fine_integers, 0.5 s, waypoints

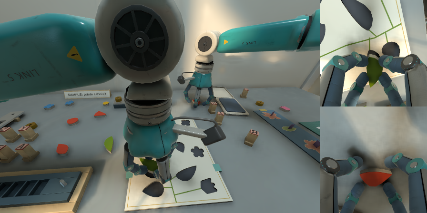R 546 -239 13, 1 0 -100, 84 -54 1, 44, tips 0 -29 123, 29 0 123, 0 29 123, -29 0 123. L 295 -25 39, 0 0 -100, -95 -31 0, 23, tips 0 18 122, 18 0 123, 0 -18 122, -19 0 123. Base. Head -10 33. Camera 164 -16 259, 82 -15 -55, -18 -98 0
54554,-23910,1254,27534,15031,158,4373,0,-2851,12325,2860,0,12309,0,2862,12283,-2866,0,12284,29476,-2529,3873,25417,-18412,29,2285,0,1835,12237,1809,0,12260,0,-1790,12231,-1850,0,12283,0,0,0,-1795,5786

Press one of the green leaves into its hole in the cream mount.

54574,-23909,1222,27525,15024,165,4424,0,-2865,12345,2892,0,12318,0,2894,12291,-2914,0,12320,29675,-2300,2858,25418,-18353,17,825,0,986,11866,477,0,11636,0,-485,11611,-420,0,11599,-1,0,0,-1790,5783
